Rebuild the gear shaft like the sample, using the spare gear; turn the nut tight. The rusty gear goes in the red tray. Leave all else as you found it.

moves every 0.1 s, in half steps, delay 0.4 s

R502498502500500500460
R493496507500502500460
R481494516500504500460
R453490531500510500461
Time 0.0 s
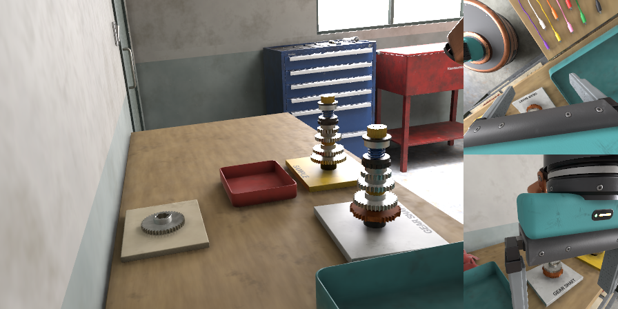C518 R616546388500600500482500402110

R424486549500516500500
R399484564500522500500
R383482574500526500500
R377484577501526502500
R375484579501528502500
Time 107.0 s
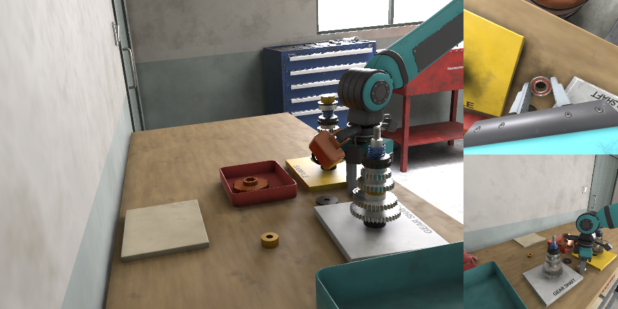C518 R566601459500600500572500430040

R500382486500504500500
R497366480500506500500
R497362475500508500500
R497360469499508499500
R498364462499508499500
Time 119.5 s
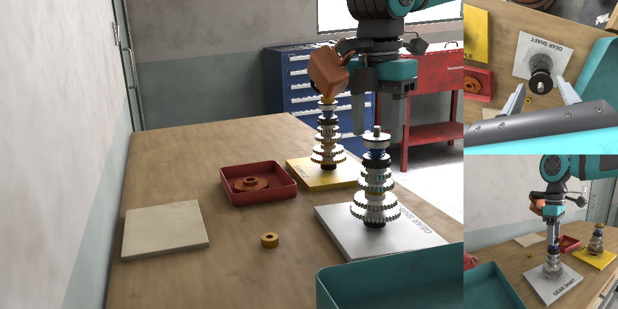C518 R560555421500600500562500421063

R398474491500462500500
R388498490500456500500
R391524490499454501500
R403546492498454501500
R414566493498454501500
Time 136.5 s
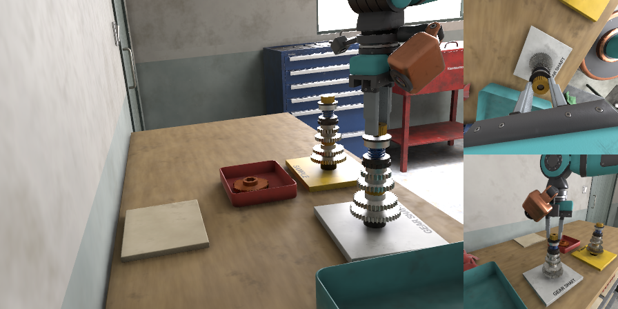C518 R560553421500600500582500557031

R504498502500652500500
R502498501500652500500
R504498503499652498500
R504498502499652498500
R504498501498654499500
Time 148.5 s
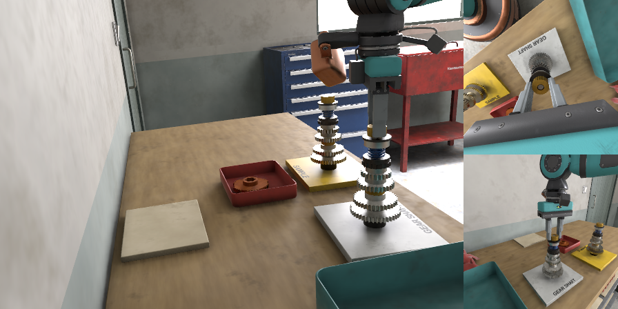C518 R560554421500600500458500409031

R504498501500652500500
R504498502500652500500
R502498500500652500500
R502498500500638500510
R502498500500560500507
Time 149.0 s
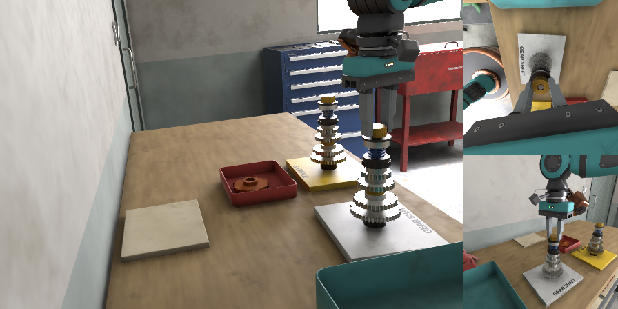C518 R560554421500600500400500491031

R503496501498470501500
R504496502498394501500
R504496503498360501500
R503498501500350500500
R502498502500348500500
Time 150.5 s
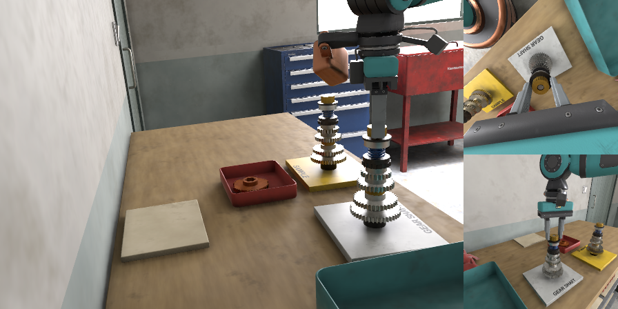C518 R560554421500600500499500400038

R503498502500348500500
R501498501499348501500
R501498502498346501500
R503496501498346501500
R502496502500348500500
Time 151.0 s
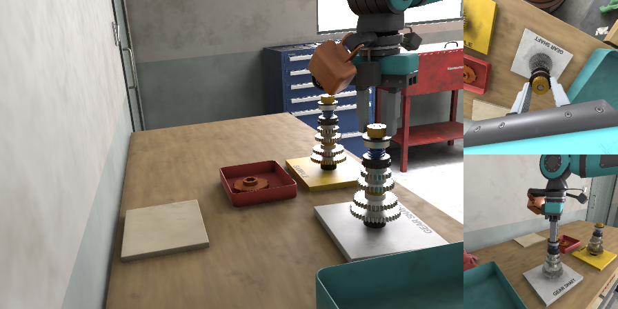C518 R560554421500600500586500448038

R504498502500348500500
R501498502500348500500
R502498501500356500500
R502496501500394500500
hold
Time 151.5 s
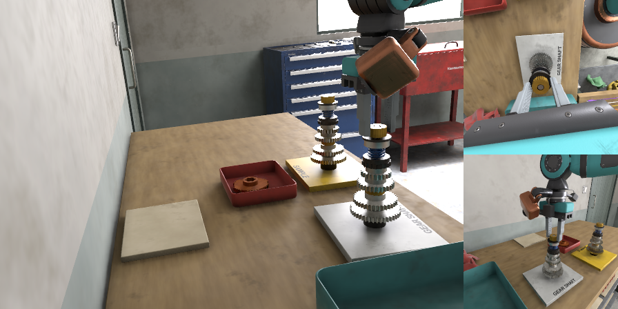C518 R560554421500600500582500557038

R504498503500476500500
hold
R503498501
hold
R503496501500524500462
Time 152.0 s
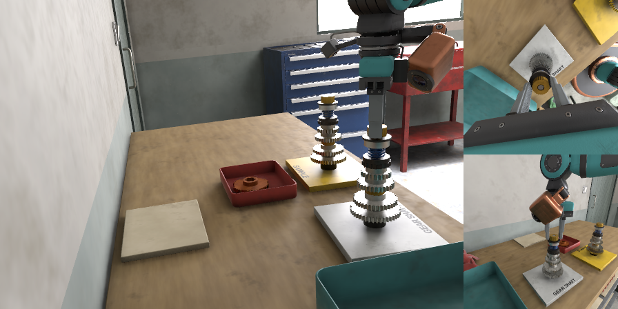C518 R560554421500600500538500593038

R503496501500568500500
R503496503500610500500
R503496501500636500500
R501496502500644500500
R503496503500646500500
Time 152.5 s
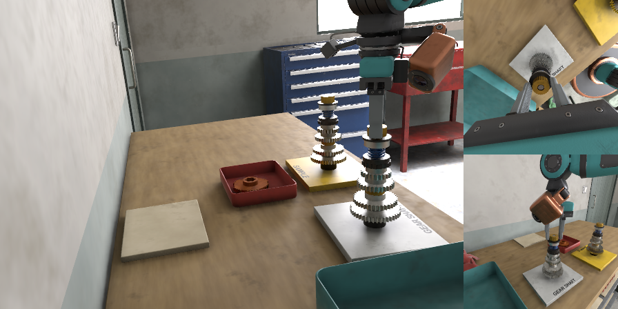C518 R560554421500600500547500588031

R503496502500646500500
R504496501500646500500
R504496502500648500500
R502496502500648500500
R502496501500648500500
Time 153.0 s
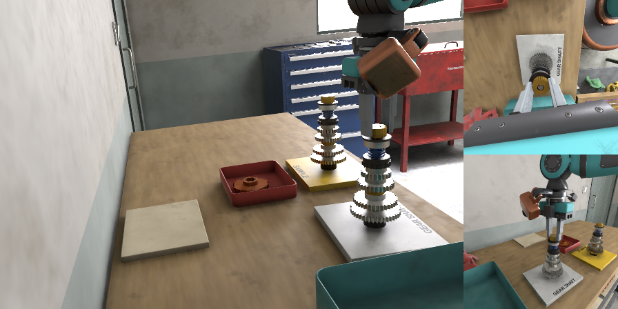C518 R560554421500600500599500513031

R503496501500646500500
R504496502500646500500
R503496503500646500500
R504496502500648500500
R504496501500648500500
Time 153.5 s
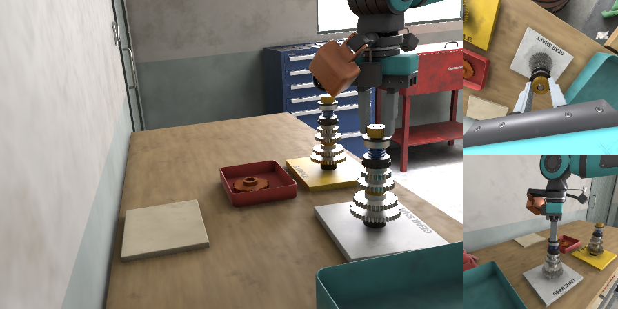C518 R560554421500600500556500417031

R502496500500624500500
R502496502500582500500
hold
hold
hold
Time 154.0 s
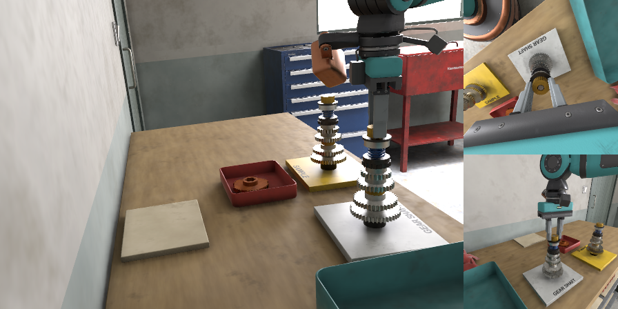C518 R560554421500600500471500404031

hold
R503498501500548500500
R503498501500586500500
R503498501500588500500
R501498502500558500500
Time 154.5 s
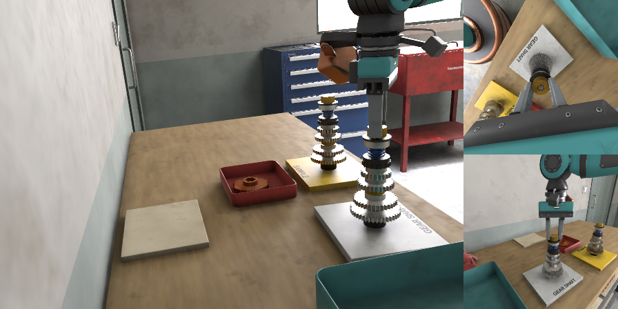C518 R560554421500600500455500411031

hold
hold
hold
hold
R502498501500502500516
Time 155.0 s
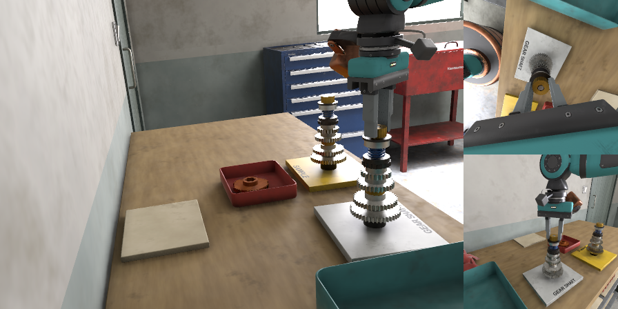C518 R560554421500600500424500435031

hold
hold
R503496503
R503490503499500502533
R503480503
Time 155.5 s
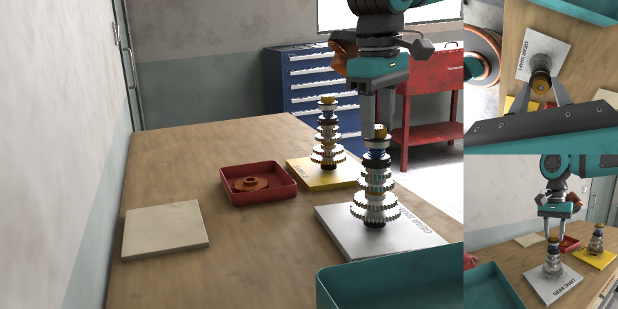C518 R560554421500600500423500436047

R503460503
R506438502
R517422511
R535414526
R558420546
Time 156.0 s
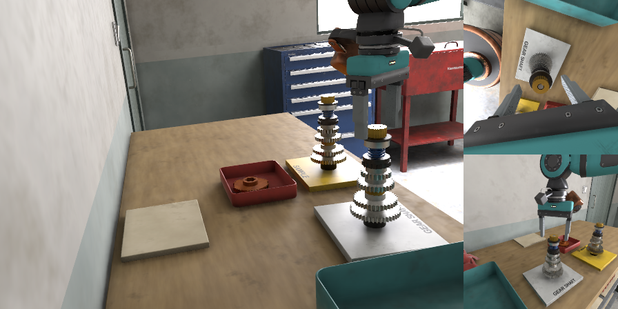C518 R560552421500600500423500436080

R578430562
R589444568
R589454568
R578466559
R558474546
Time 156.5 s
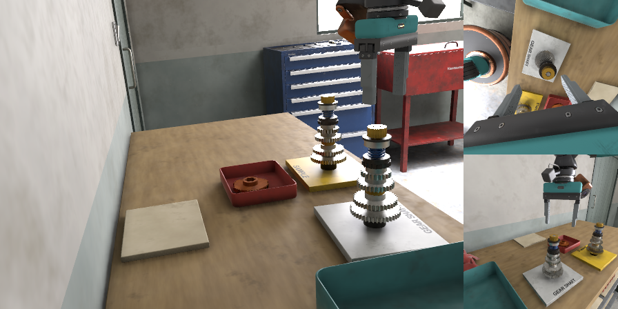C518 R567537427500600500423500436080

R537484531
R520490517
hold
hold
hold
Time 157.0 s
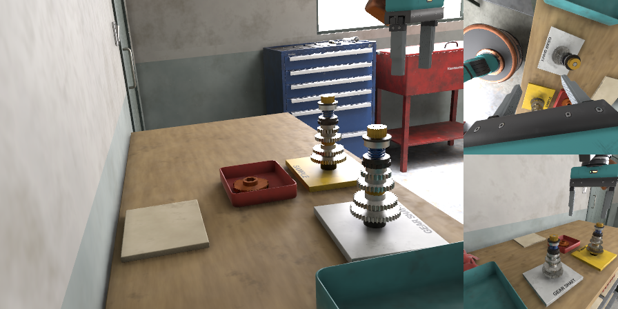C518 R581531438500600500423499436080

hold
hold
hold
hold
hold
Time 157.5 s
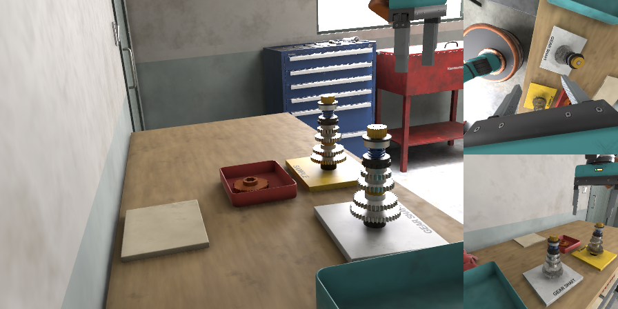C518 R582530438500600500423500436080

hold
hold
hold
hold
hold
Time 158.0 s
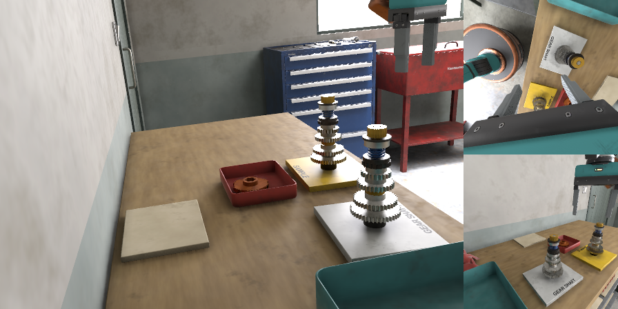C518 R582530438500600500423500436080

hold
hold
hold
hold
hold
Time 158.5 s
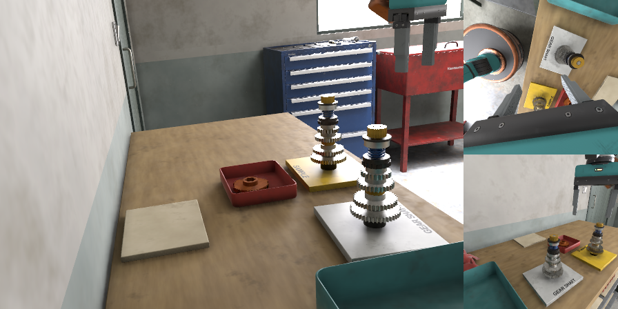C518 R582530438500600500423500436080

hold
hold
hold
hold
hold
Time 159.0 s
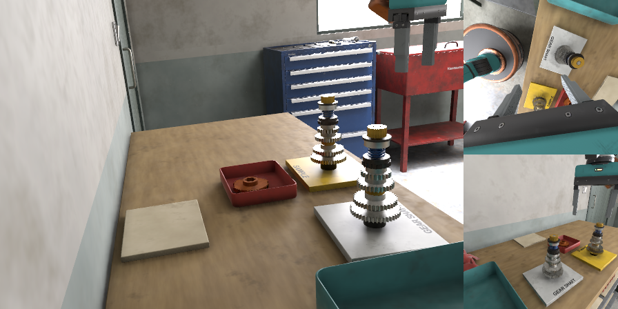C518 R582530438500600500423500436080

done
